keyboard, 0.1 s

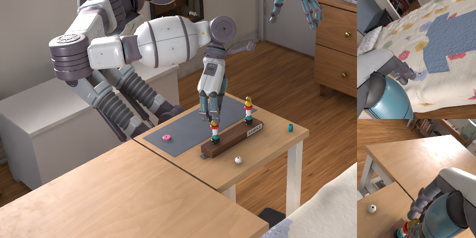R 43 933 1529, 1 100 0, -45 0 -89, 5, tips 21 45 153, 34 71 155, 9 71 155. L 329 789 1863, 0 100 0, -88 0 48, 119, tips 22 14 152, 30 -130 154, 6 -130 154. Camera 1058, -4 52 85, 100 7 0

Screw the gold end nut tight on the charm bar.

R> x5 thumb -1 -2 1 index 1 2 1 middle 0 1 1
